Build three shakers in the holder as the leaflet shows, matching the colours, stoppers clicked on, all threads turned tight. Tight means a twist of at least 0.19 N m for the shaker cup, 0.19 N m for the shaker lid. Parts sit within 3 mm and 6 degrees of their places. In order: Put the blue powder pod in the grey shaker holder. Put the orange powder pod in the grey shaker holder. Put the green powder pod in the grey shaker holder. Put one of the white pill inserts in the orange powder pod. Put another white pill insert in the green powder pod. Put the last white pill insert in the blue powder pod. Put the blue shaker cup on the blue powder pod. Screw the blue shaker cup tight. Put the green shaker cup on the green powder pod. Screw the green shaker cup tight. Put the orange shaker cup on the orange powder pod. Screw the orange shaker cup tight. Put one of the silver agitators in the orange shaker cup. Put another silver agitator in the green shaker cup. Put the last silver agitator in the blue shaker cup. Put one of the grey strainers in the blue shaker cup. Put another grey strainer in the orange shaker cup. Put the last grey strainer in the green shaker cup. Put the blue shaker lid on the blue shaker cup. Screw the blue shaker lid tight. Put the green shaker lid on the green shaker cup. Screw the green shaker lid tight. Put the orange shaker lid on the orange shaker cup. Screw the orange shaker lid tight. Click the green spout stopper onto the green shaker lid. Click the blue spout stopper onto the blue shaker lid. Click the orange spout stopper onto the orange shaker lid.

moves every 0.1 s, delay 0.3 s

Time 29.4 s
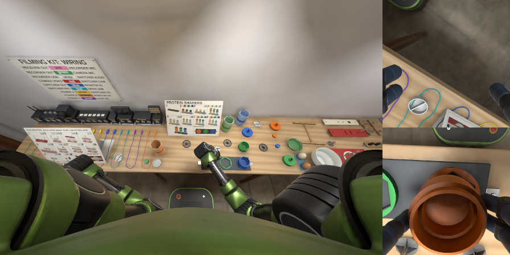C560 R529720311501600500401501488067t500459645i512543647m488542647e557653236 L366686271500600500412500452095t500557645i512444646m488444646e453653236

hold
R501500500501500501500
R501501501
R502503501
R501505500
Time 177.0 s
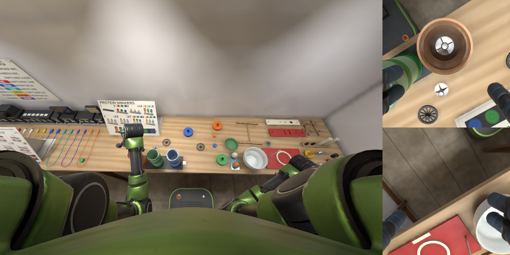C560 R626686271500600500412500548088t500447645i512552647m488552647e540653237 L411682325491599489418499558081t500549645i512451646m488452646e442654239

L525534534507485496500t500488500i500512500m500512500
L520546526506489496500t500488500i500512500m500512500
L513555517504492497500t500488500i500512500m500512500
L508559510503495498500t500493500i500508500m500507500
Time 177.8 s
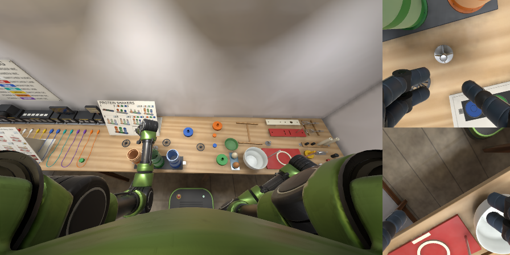C560 R626686271500600500412500548088t500447645i512552647m488552647e540653236 L424707342499600499407500535033t500525645i512475646m488476646e441653250

Lt500500501i500500501m500501500
Lt500497500i500502500m500503500
Lt500500501m500501501
Lt500497499m500501500
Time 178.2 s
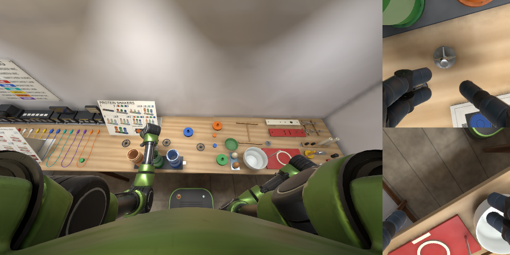C560 R626686271500600500412500548088t500447645i512552647m488552647e540653236 L424713342499600500406500535028t500522645i512477646m488478646e441653250

L500501499t500501500i500502500
L499510498501499499500
L499521496
L498533496
L499539496
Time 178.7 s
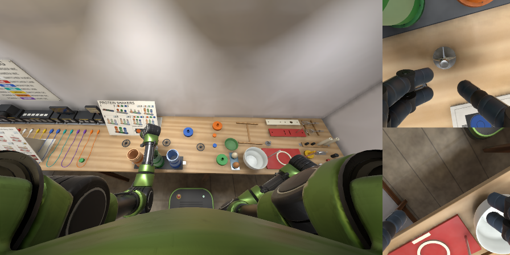C560 R626686271500600500412500548088t500447645i512552647m488552647e540653236 L424714342499600500406500535026t500522645i512479646m488479646e441653250

L499537498
L500531498
L500520499
L500511499
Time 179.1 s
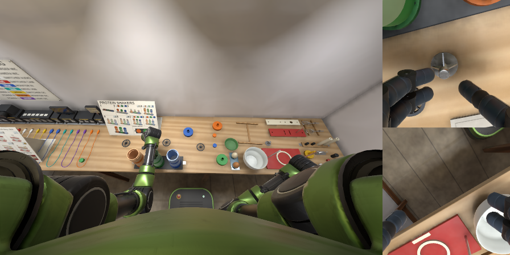C560 R626686271500600500412500548088t500447645i512552647m488552647e540653236 L424726341500600500406500535026t500522645i512479646m488479646e441653250

hold
hold
hold
Lt500496500i500504500m500503500
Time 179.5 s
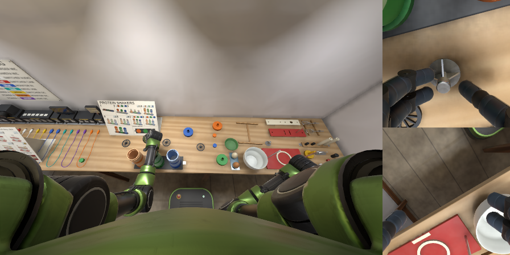C560 R626686271500600500412500548088t500447645i512552647m488552647e540653236 L424730341500600500406500535026t500522645i512479646m488479646e441653251

Lt500495500m500504500
Li500505500m500504500
Lt500495500i500505500m500504500
Lt500495500i500505500m500504500
Lt500495500i500505500m500504500
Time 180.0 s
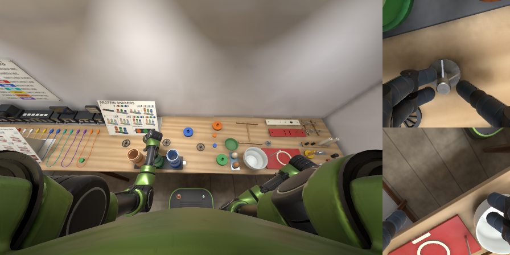C560 R626686271500600500412500548088t500447645i512552647m488552647e540653236 L424730341500600500406500535019t500518645i512483646m488482646e441653251

Lt500495500i500505500m500504500
Lt500495500i500505500m500504500
Lt500501500i500499500m500504500
Lt500499499i500501499m500500501
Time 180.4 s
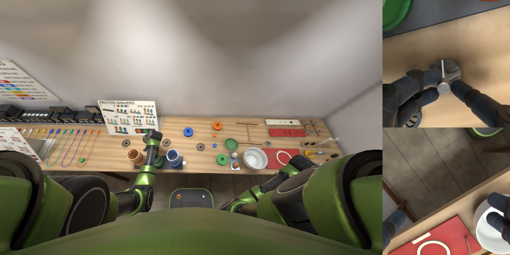C560 R626686271500600500412500548088t500447645i512552647m488552647e540653236 L424730341500600501406500535009t500513646i512488647m488486646e441653251

Lt500495498i500504498m500502499
hold
Lt500496499
hold
hold
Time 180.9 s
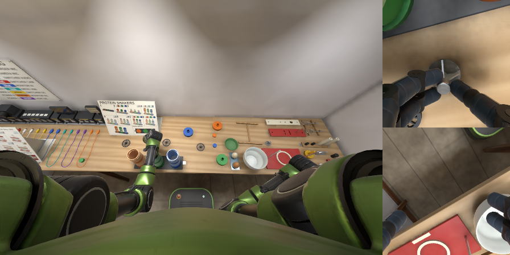C560 R626686271500600500412500548088t500447645i512552647m488552647e540653236 L424730341500600501406500535006t500512645i512488647m488488647e441653251

L500490499
L500480499
L500467498
L500459498
L500448497
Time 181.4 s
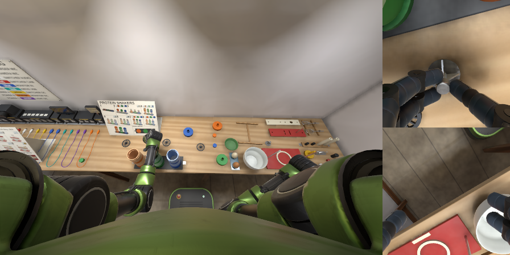C560 R626686271500600500412500548088t500447645i512552647m488552647e540653236 L424729341500600501406500535007t500512645i512488646m488488646e441653250

L501439496
L502433494499499500500
L503430491t500496499
L504431487499498499500m500503499
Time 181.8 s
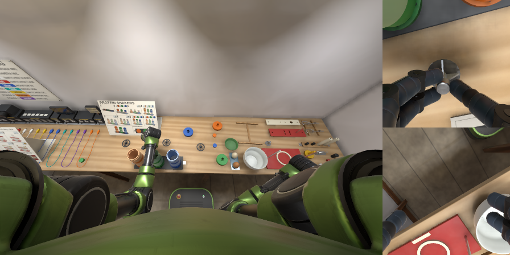C560 R626686271500600500412500548088t500447645i512552647m488552647e540653236 L424716341500600501406500535006t500512645i512488646m488488646e441654248

L505432482500497499500t500496498
L508435475500496499500
L512441466499495500500
L516454455499493500500
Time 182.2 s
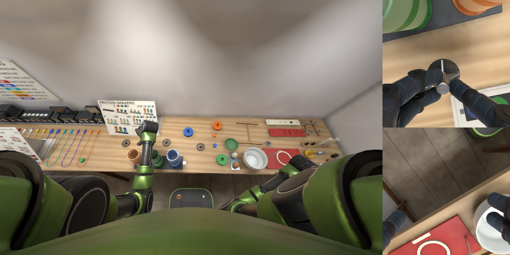C560 R626686271500600500412500548088t500447645i512552647m488552647e540653236 L425694339500600501406500533006t500511646i512488647m488488646e441654247

L520469446499492499500
L520490444499492499500
L518508449499492499500
L513524464
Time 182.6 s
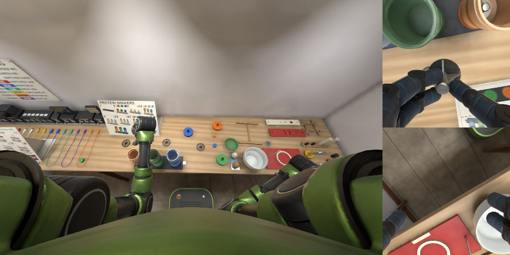C560 R626686271500600500412500548088t500447645i512552647m488552647e540653236 L428677328500600501404500528006t500511645i512488647m488488646e441654241

L507534479
L503538491
L501536497
L500526499
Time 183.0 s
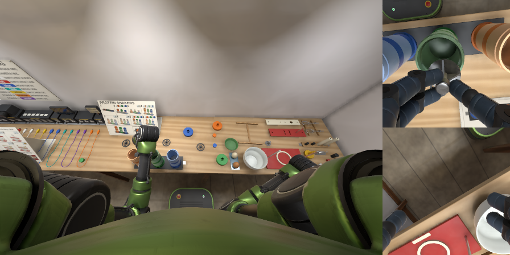C560 R626686272500600500412500548088t500447645i512552647m488552647e540653237 L434679314501600500402501521006t500511645i512488647m488488646e439653229

hold
hold
L499501499500500500500
L500500499
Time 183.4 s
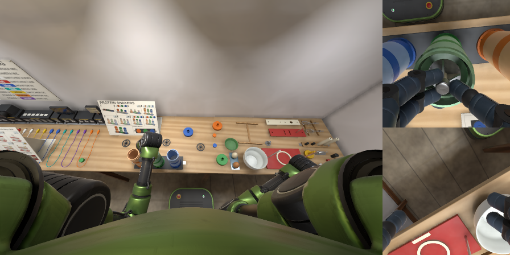C560 R626686271500600500412500548088t500447645i512552647m488552647e540653236 L435689313501600500402501520006t500511645i512488647m488488646e438652226

hold
L500500499500499500500
L500502499500494500500
L500505499501490500500t500497499i500503499
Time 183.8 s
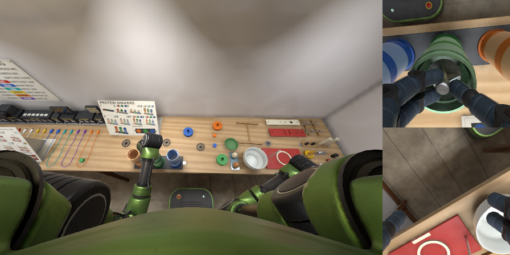C560 R626686271500600500412500548088t500447645i512552647m488552647e540653236 L434690313501600500402501520006t500511645i512488647m488488646e438652226

L500505500501490500500t500499500i500501500m500501500
Lt500501500i500499500m500499500
Lt500502500i500498500m500498500
L500500499t500503500i500497500m500497500
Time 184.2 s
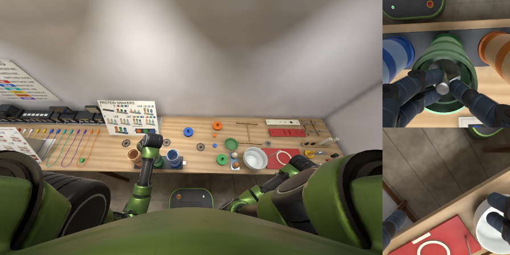C560 R626686271500600500412500548088t500447645i512552647m488552647e540653236 L435692313501600500401501511007t500512645i512488647m488488647e438652227

hold
Lt500502500
Lt500502500
hold
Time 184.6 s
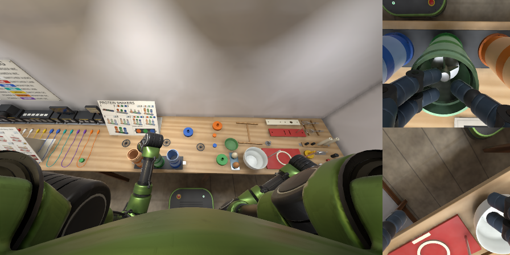C560 R626686271500600500412500548088t500447645i512552647m488552647e540653236 L435692313501600501401501510012t500514645i512485647m488485647e439652227

hold
hold
hold
hold
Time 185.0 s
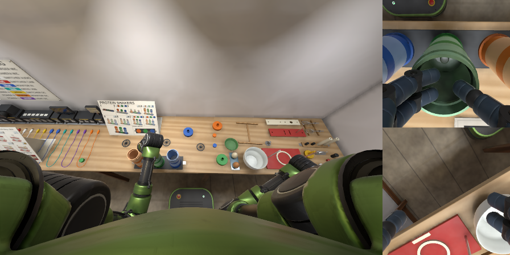C560 R626686271500600500412500548088t500447645i512552647m488552647e540653236 L435692313501600501401501510014t500516645i512485647m488485647e438652227

L500490499
L500481500
L501474503498503500500
L502474506496508501500
L504480511494513503500
